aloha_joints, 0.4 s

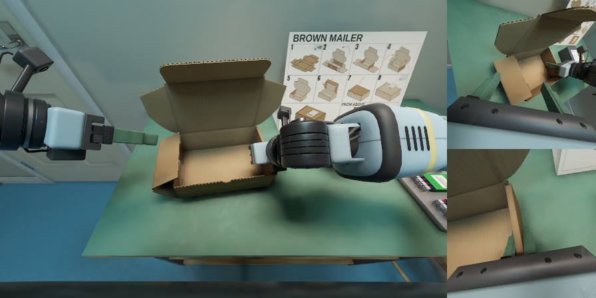R joints 122 39 -93 128 52 -83 84, 508 -113 29, 56 8 -83, 14 -99 0, 9. L joints 132 72 -77 141 87 -57 54, 439 171 174, 50 -55 -68, -46 -82 33, 85. Torso joints 292. Base. Head 0 50. Camera 225 0 388, 65 0 -76, 0 -100 0
[2.306, 1.258, -1.352, 2.465, 1.519, -0.996, 0.941, 0.77, 2.137, 0.676, -1.627, 2.241, 0.907, -1.449, 1.475, 0.08, 0.292, 0.000, 0.000, 0.000, 0.001, 0.868]

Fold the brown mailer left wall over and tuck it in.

[2.273, 1.143, -1.398, 2.465, 1.399, -1.139, 1.400, 0.85, 2.131, 0.677, -1.635, 2.247, 0.877, -1.448, 1.486, 0.06, 0.292, 0.000, 0.000, 0.000, 0.002, 0.868]
